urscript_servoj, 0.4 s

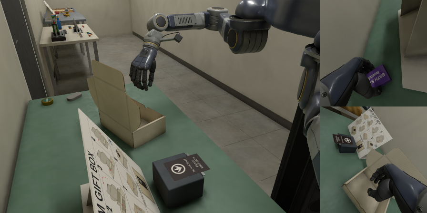R joints 81 94 -87 106 117 -61 -41, 420 -257 982, 1 0 -100, 50 87 0, 22, tips 15 28 124, 21 66 126, 4 66 125, -13 66 121, -28 68 109. L joints 61 70 -87 43 108 -58 -66, 572 455 795, 0 0 -100, -81 59 0, 50, tips 16 -13 124, 21 -78 125, 4 -79 125, -12 -79 121, -28 -88 110. Torso joints 544. Base. Camera 394 558 1328, -2 -88 -48, -100 4 -2
servoj([1.4073, 1.6373, -1.5238, 1.8434, 2.0463, -1.0722, -0.7085]) # right
rq_move(196) # right
set_thumb([0.015, 0.028, 0.124]) # right
set_index([0.021, 0.066, 0.126]) # right
set_middle([0.004, 0.066, 0.125]) # right
set_ring([-0.013, 0.066, 0.121]) # right
set_little([-0.028, 0.068, 0.109]) # right
servoj([1.0616, 1.2254, -1.5128, 0.7467, 1.8876, -1.0186, -1.1545]) # left
rq_move(122) # left
set_thumb([0.016, -0.013, 0.124]) # left
set_index([0.021, -0.078, 0.125]) # left
set_middle([0.004, -0.079, 0.125]) # left
set_ring([-0.012, -0.079, 0.121]) # left
set_little([-0.028, -0.088, 0.110]) # left
set_torso([0.544])
set_base([0.000, 0.000, 0.0000])

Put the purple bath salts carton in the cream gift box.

servoj([1.4100, 1.6407, -1.5186, 1.8454, 2.0502, -1.0752, -0.7071]) # right
rq_move(194) # right
set_index([0.021, 0.065, 0.126]) # right
set_little([-0.027, 0.068, 0.109]) # right
servoj([1.1400, 1.3064, -1.5252, 0.8203, 1.9448, -1.1074, -1.1669]) # left
rq_move(160) # left
set_thumb([0.015, -0.026, 0.123]) # left
set_index([0.021, -0.071, 0.124]) # left
set_middle([0.004, -0.076, 0.125]) # left
set_ring([-0.012, -0.076, 0.121]) # left
set_little([-0.028, -0.090, 0.109]) # left
set_torso([0.542])
set_base([0.000, 0.000, 0.0001])
